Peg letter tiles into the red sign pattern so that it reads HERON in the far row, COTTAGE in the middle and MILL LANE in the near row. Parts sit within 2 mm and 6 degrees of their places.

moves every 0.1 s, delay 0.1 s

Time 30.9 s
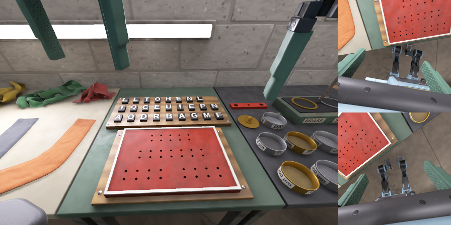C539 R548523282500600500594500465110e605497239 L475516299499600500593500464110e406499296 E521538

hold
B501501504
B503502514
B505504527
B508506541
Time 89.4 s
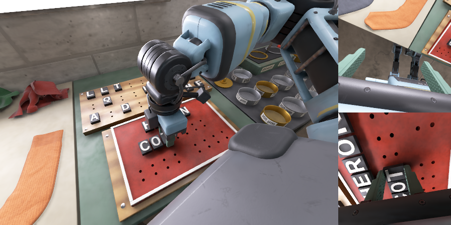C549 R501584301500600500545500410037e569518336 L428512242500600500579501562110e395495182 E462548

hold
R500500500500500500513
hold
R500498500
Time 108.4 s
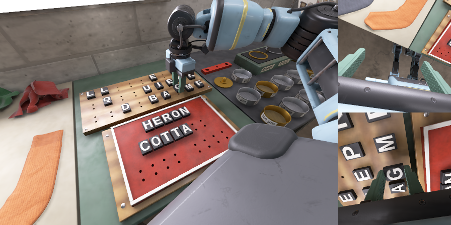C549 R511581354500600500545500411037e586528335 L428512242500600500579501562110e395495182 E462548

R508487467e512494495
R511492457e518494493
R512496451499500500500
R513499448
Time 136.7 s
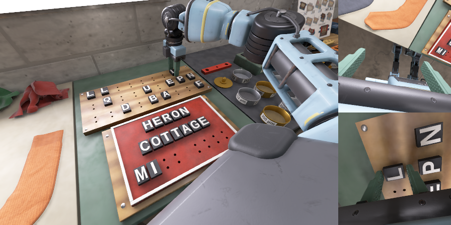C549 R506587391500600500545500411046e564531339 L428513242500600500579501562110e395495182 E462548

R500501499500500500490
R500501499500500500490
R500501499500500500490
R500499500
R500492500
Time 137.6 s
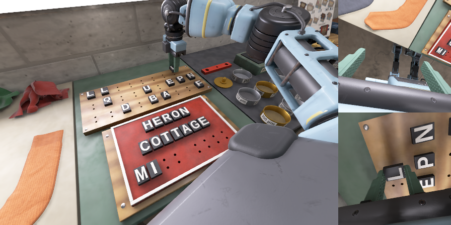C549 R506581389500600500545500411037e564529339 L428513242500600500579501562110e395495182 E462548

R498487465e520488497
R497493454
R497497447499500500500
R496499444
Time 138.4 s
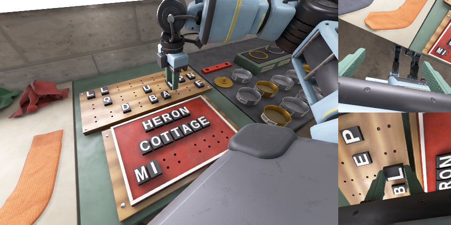C549 R504576349501600501546501411037e580524336 L428512242500600500579500562110e395495182 E462548

R496500444e499491498
R496500443
R496499443
R496499444499500500500
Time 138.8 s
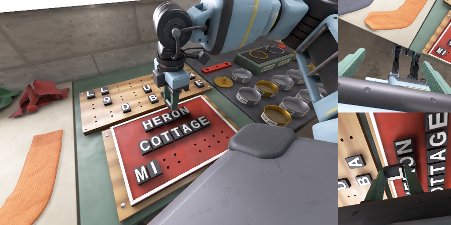C549 R503576324500600501546501411037e581521335 L428512242500600499579501562110e395495183 E462548

R496500443
R496500443e476486500
R496500445499500500500e472484499
R497502450e470487498
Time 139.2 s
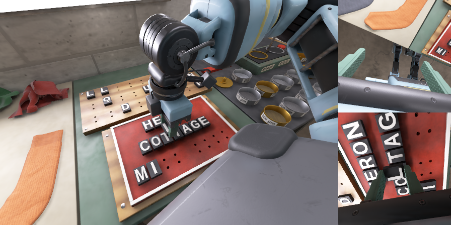C549 R502576300500600501545501411037e572517335 L428512242500600500579501562110e395495182 E462548

R497505458e471490498
R498507469
R498508479
R499506489
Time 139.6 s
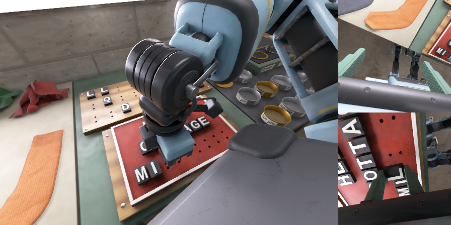C549 R502578284500600501545500411037e560512334 L428512242500600500579501562110e395495183 E462548

hold
hold
hold
hold
R499504501
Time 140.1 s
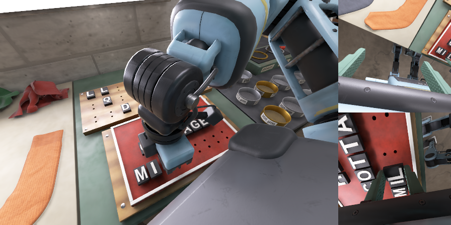C549 R501579282500600500545500411037e557513334 L428512242500600500579501562110e395495182 E462548

R499508502
R500509501
R500508500
R500508500
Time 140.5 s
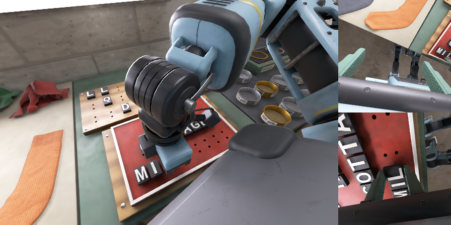C549 R501582283500600500545500411037e557514335 L428512242500600500579501562110e395495182 E462548

R500507500
R500505500
hold
hold
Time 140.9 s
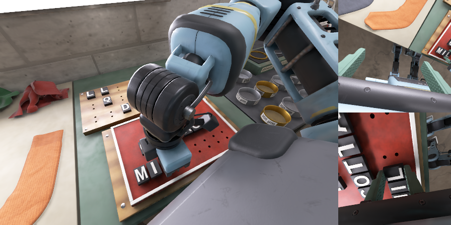C549 R501584283500600501545500411037e556516335 L428512242500600500579501562110e395495182 E462548

R500501500499500500513
hold
R500500500
R500497500
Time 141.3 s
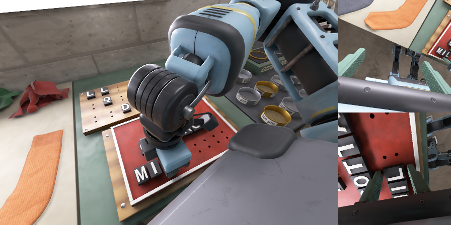C549 R501585283501600500545500411050e556516335 L428512242500600500579501562110e395495182 E462548

R500491500
R500485501
R499482506
R497483513
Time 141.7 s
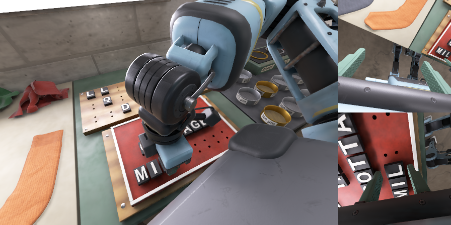C549 R501580283500600500545500411050e558514335 L428512242500600500579501562110e395495182 E462548

R495489523e515498500
R494494534e518503501
R492498544501500500500e518509503
R491500551e515511503
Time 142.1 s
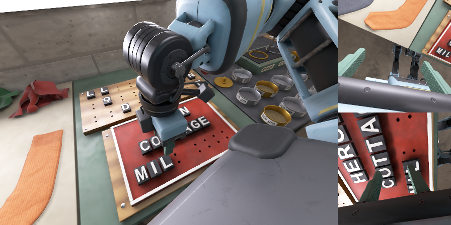C549 R499575295500600499545499411050e564514335 L428512242500600500579500562110e395495183 E462548

R490501554e514510503
R490501554e509508502
R490501553
R490500554
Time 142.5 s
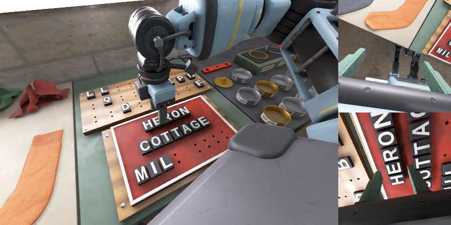C549 R494576317500600499545499411050e569518336 L428512242500600500579501562110e395495182 E462548

R490500554
R490500554501500500500
R490500554e488502501
R490500554e485502501
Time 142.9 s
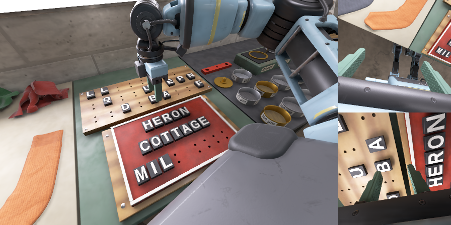C549 R490576341500600499545499411050e568522337 L428512242500600500579501562110e395495182 E462548

R490500554e481503501
R489500553e477503500
R489500553
R489500553
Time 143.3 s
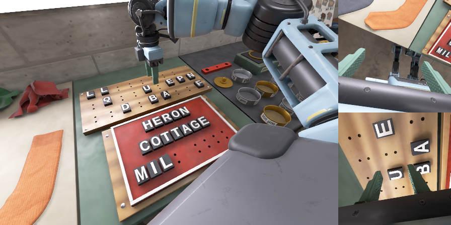C549 R485576364500600499545499411050e559523337 L428512242500600500579501562110e395495182 E462548

R490500548502500500500
R491500540
R494500529
R495500519
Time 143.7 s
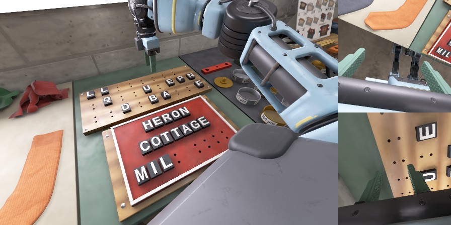C549 R482576383500600499545500411050e544526336 L428513242500600500579501562110e395495182 E462548

R497499509
hold
hold
R499500500
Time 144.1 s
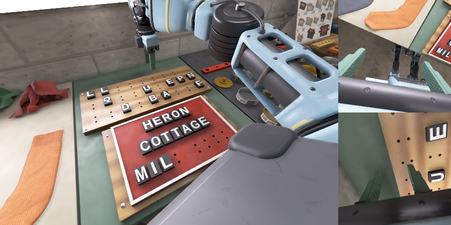C549 R481576386500600500545500411050e538527334 L428512242500600500579501562110e395495182 E462548

hold
hold
B500502500
R500500500 B500506500
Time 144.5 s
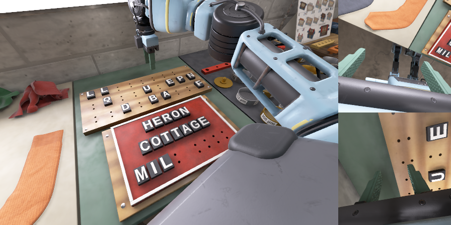C549 R480576386500600500545500411050e538527334 L428512242500600500579501562110e395495182 E462548

B501511500
R499500499500500499500 B501516500
R499500500 B501521500
B501524500
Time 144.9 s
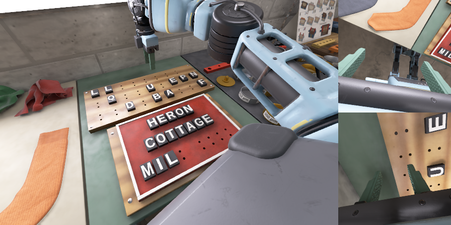C549 R480576386500600500545500411050e538527335 L428512242500600499579501562110e395495183 E462548

B502527500
B502530500
B502533500
B502535500
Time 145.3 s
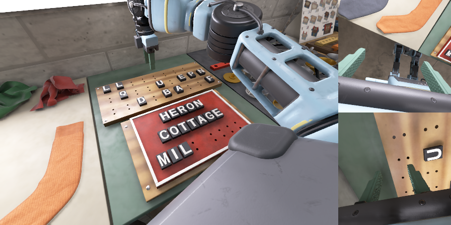C549 R480576386500600500545500411050e538527335 L428512242500600499579501562110e396495183 E462548

B502537500
B502538500
B502538500
B502537500
